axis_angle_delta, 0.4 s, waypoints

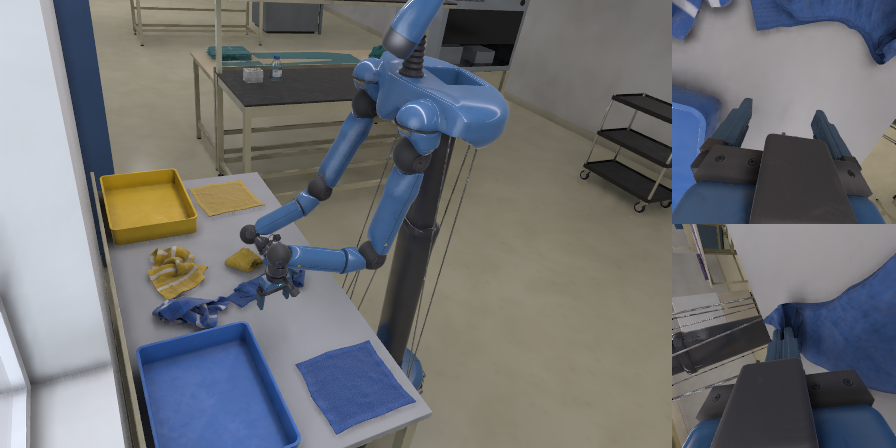R 349 -16 861, -73 42 -54, 55 -12 -83, 3. L 469 200 927, 0 -21 -98, -93 -35 7, 86. Base. Camera 703 1432 2045, -27 -80 -54, -96 26 11

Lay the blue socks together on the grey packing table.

right position: 0.3 -0.2 -0.4; rotation: 0.17 0.98 0.00 2.0; gripper: 0.3
left position: 0.0 -0.1 0.0; rotation: 0.03 0.42 0.91 0.4
base: 0.0 0.0 0.0
